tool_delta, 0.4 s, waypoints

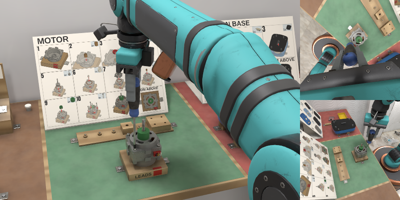R -31 400 754, 0 100 1, 23 -1 97, 33. Camera 655, 1 49 87, 100 -2 0

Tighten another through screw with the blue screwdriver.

R499502502501499583468
